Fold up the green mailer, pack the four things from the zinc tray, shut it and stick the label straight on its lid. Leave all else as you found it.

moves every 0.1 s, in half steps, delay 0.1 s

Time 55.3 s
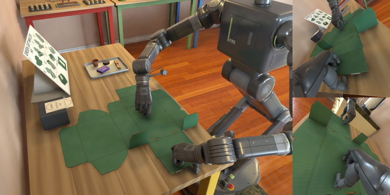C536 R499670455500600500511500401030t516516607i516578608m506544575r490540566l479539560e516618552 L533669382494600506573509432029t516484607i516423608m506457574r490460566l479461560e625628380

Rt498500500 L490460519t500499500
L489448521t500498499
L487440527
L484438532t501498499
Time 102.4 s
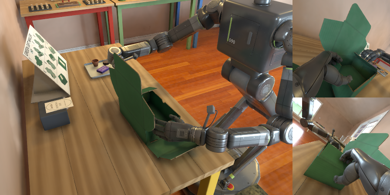C536 R483646467527581448539442428056t515511624i521581625m504583625r488583622l472586609e519622553 L516650420459536584591523535060t529487625i521413625m508412625r488411622l473410609e631651410

R514512467536492520500t500502500i500499500m500498500r500498500l500497500
R511512473532496518500t501506500i500496500m500499500
R509512479528500516500t501514499i500491499m500496500r500495500l500495500
R506514487526500515500t501515498r500495500l500496500
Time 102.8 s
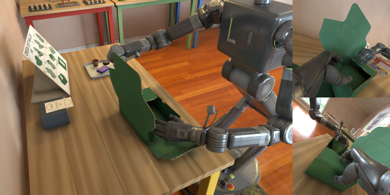C536 R486649462518594470548465420055t515511624i521581626m504581625r488582622l472583609e515617548 L516650420459536584591523535060t529487625i521413625m508411625r488411622l473410609e631651410

R503516490526500515500t501516498i500493499m500497500
R503520492526500515500t501516498m500497500r500497500l500497500
R503522492526500515500t501511499i500497500m500498500
R503526494525500513500t500506500i500499500m500499500
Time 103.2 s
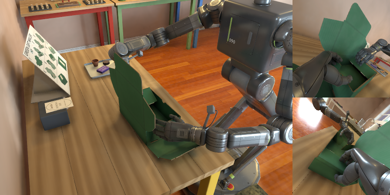C536 R486651462507599487551485415047t515516624i521576625m504579625r488577622l472579609e513613547 L516650420459536584591523535061t530487625i521413625m508411625r488411622l473410609e631651410

R501526494523500511500
R500526498519500510500t501506500
R498524500515500508500t501511499i500496500m500496500r500496500l500497500
R496524503507500505500t501512499i500495500l500496500
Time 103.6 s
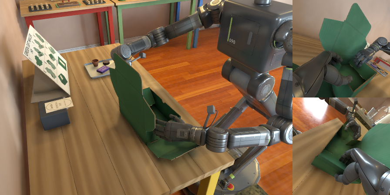C536 R486655462499600502551502414045t515517624i521576625m504578625r488576622l472578609e512611544 L516650420459536584591523535060t530487625i521413625m508411625r488411622l473410609e631651410

R495522505t501512499i500494500m500496500r500496500
R495518507498500498500t500513498i500494499m500496500r500497500l500496500
R493512507495500495500t501513498i500493499m500496500r500496500
R491508511493496495500t501513497i500492498m500495499r500496500l500496500
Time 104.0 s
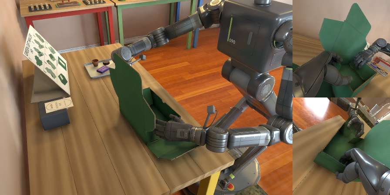C536 R485658464498600503551504414032t515525624i521571625m504573625r488571622l472573609e512612544 L516650420459536584591523535060t530487625i521413625m508411625r488411622l473410609e631651410

R490506515495490495500t501513497i500491498m500495499r500496500l500497500
R491504511t500512497i500490498m500495499r500497500l500496500
R493502505i500490498m500496500r500497500
Rt500508498i500490498m500496500r500497500l500497500
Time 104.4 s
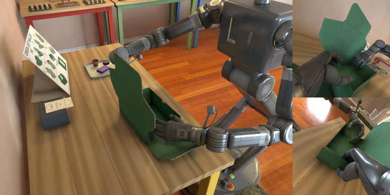C536 R483659466500600500555500417015t516535622i521565624m504567624r488567622l472569609e513612544 L516650420459536584591523535060t530487625i521413625m508411625r488411622l473410609e631651410

Rt500509498i499491498m500496500r500497500l500497500
R498500498500498500500t501510497i499491498m500496499r500497500l500496500
Rt501511496i499491497m500496499r500497500
Rt501512496i500491497m500496499r500496500l500497500
